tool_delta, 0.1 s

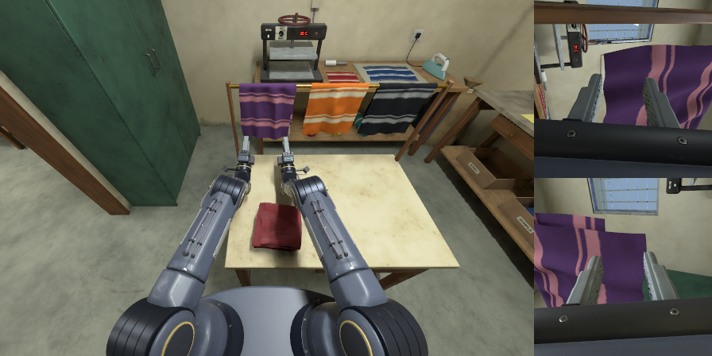R 87 621 744, -7 -42 90, 0 91 42, 42. L -96 617 744, 8 -42 90, 0 -91 -42, 43. Base. Head 0 50. Camera 1599, 0 77 64, 100 0 0

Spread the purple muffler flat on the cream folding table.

R501510511500500500497 L502492511500500500497 B500500500 E500500
